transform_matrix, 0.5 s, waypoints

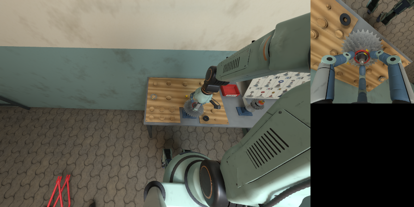R 335 -27 940, 0 0 -100, -11 99 0, 43, tips 0 -29 146, 25 15 147, -25 15 147. Base. Camera 36 212 1507, 46 2 -89, 4 -100 0
matrix: -0.994 -0.109 0.000 0.335 -0.109 0.994 0.001 -0.027 0.000 0.001 -1.000 0.940; gripper: 0.043; thumb: 0.000 -0.029 0.146; index: 0.025 0.015 0.147; middle: -0.025 0.015 0.147
base: 0.000 0.000 0.000

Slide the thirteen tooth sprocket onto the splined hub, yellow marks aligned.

matrix: -0.997 -0.075 0.001 0.345 -0.075 0.997 0.000 -0.006 -0.001 0.000 -1.000 0.970; gripper: 0.051; thumb: 0.000 -0.033 0.146; index: 0.029 0.017 0.147; middle: -0.029 0.017 0.147
